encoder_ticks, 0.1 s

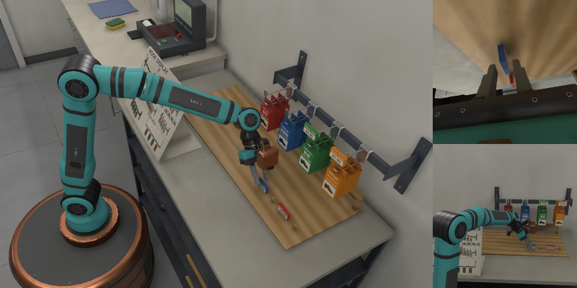R joints 42 8 103 -38 56 81, 516 -568 55, -14 -56 -82, 97 -26 0, 28. Base. Camera -208 -1056 1031, 51 51 -69, 72 -69 3
2529,2142,3225,1620,2689,2966,28,0,0,2048

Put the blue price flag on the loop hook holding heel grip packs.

2539,2154,3229,1614,2673,2971,28,0,0,2048
